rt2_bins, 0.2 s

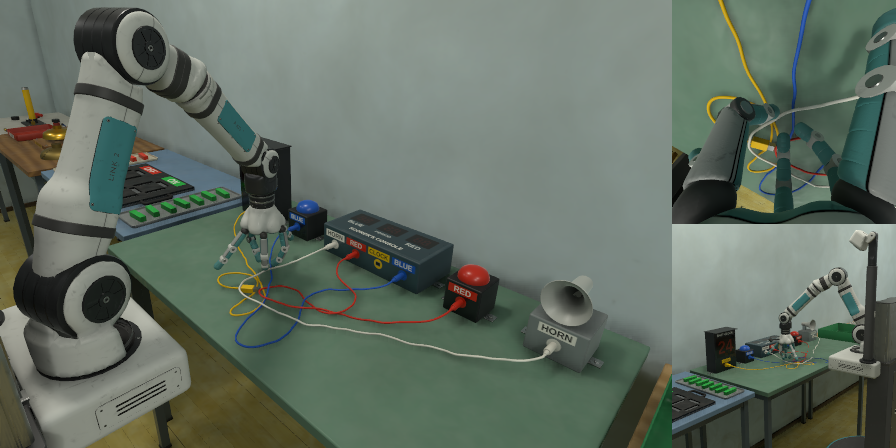R 505 156 45, -1 0 -100, 0 -100 0, 28, tips 0 -23 147, 113 -37 129, 13 17 146, -14 18 147, -110 -36 132. Base. Camera -67 -647 582, 65 64 -41, 70 -71 2

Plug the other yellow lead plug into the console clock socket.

0 127 128 120 128 128 128 209 128 128 128 128 128 128 128 128 128 128 128 128 128 128 128 128 128 128
